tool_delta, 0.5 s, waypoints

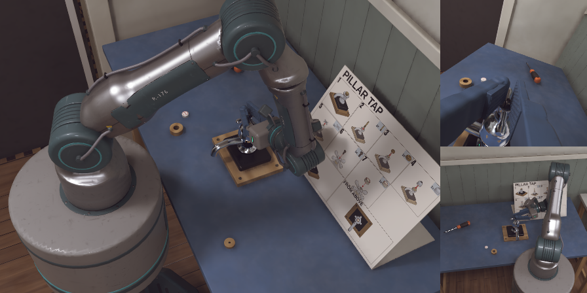R 67 993 960, -45 28 85, 88 -2 47, 8. Base. Camera 2000, -1 77 64, 100 1 0

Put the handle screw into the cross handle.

R499497501500500500498 B500500500
